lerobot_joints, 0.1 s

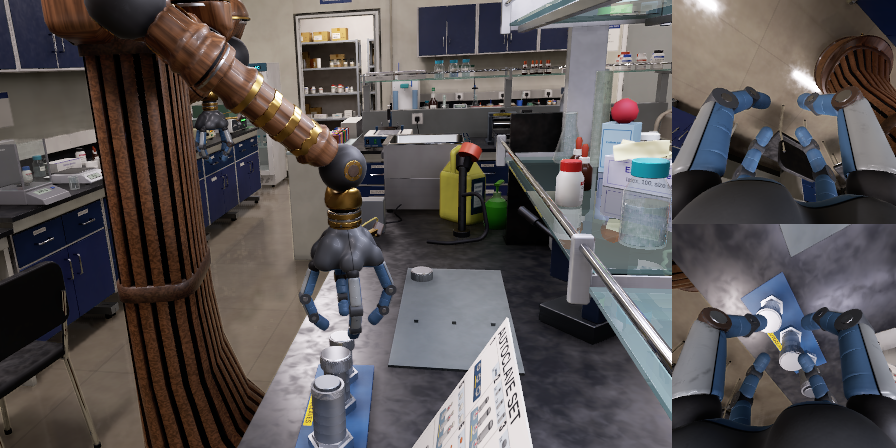R joints 96 102 -130 121 79 -50 108, 363 -596 155, 0 0 -100, 11 -99 0, 72, tips 0 -46 178, 46 0 178, 0 46 179, -46 0 178. L joints -8 -57 96 132 67 -115 108, -56 635 284, 0 0 -100, 90 -43 0, 60, tips 0 40 179, 39 0 178, 0 -39 178, -39 0 178. Torso joints 516. Base. Camera 307 -1538 606, 4 96 -27, 100 -6 -4
{"right_j1.pos": 96.1, "right_j2.pos": 102.0, "right_j3.pos": -129.9, "right_j4.pos": 120.8, "right_j5.pos": 79.2, "right_j6.pos": -49.9, "right_j7.pos": 108.2, "right_grip.pos": 37, "right_thumb_x.pos": 0.0, "right_thumb_y.pos": -45.6, "right_thumb_z.pos": 178.4, "right_index_x.pos": 46.0, "right_index_y.pos": 0.4, "right_index_z.pos": 178.4, "right_middle_x.pos": -0.3, "right_middle_y.pos": 46.4, "right_middle_z.pos": 178.5, "right_ring_x.pos": -45.8, "right_ring_y.pos": -0.2, "right_ring_z.pos": 178.4, "left_j1.pos": -7.9, "left_j2.pos": -57.2, "left_j3.pos": 95.7, "left_j4.pos": 132.3, "left_j5.pos": 67.4, "left_j6.pos": -115.3, "left_j7.pos": 107.6, "left_grip.pos": 30, "left_thumb_x.pos": 0.0, "left_thumb_y.pos": 39.7, "left_thumb_z.pos": 178.8, "left_index_x.pos": 39.4, "left_index_y.pos": 0.0, "left_index_z.pos": 178.4, "left_middle_x.pos": 0.0, "left_middle_y.pos": -39.4, "left_middle_z.pos": 178.4, "left_ring_x.pos": -39.3, "left_ring_y.pos": 0.0, "left_ring_z.pos": 178.5, "t1.pos": 515.8, "forward.pos": 0.0, "left.pos": 0.0, "turn_left.pos": 0.0}

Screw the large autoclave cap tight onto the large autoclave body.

{"right_j1.pos": 91.5, "right_j2.pos": 101.6, "right_j3.pos": -130.2, "right_j4.pos": 123.5, "right_j5.pos": 76.3, "right_j6.pos": -50.5, "right_j7.pos": 107.7, "right_grip.pos": 37, "right_thumb_x.pos": 0.0, "right_thumb_y.pos": -45.4, "right_thumb_z.pos": 178.4, "right_index_x.pos": 46.0, "right_index_y.pos": 0.5, "right_index_z.pos": 178.3, "right_middle_x.pos": -0.3, "right_middle_y.pos": 46.2, "right_middle_z.pos": 178.6, "right_ring_x.pos": -46.0, "right_ring_y.pos": -0.2, "right_ring_z.pos": 178.4, "left_j1.pos": -8.1, "left_j2.pos": -57.3, "left_j3.pos": 96.0, "left_j4.pos": 132.4, "left_j5.pos": 67.7, "left_j6.pos": -115.5, "left_j7.pos": 107.8, "left_grip.pos": 30, "left_thumb_x.pos": 0.0, "left_thumb_y.pos": 39.5, "left_thumb_z.pos": 178.4, "left_index_x.pos": 39.8, "left_index_y.pos": 0.0, "left_index_z.pos": 178.6, "left_middle_x.pos": 0.0, "left_middle_y.pos": -39.8, "left_middle_z.pos": 178.6, "left_ring_x.pos": -39.7, "left_ring_y.pos": 0.0, "left_ring_z.pos": 178.6, "t1.pos": 513.1, "forward.pos": 0.0, "left.pos": 0.0, "turn_left.pos": 0.0}
